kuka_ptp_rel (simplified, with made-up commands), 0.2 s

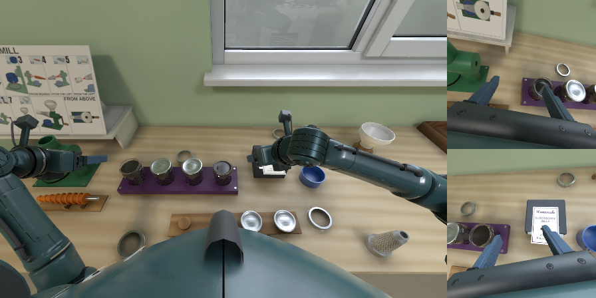R joints 52 45 -66 129 35 -83 -121, 452 -124 166, 58 16 -80, 26 -97 0, 80. L joints 11 9 37 127 31 -104 154, 429 396 185, 69 -8 -72, -11 -99 1, 86. Torso joints 395. Base. Head 0 47. Camera 109 0 563, 68 0 -73, 0 -100 0

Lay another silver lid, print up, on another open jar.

R: PTP_REL {A1 -1.75, A2 7.70, A3 2.44, A4 1.95, A5 0.90, A6 1.54, A7 2.48}
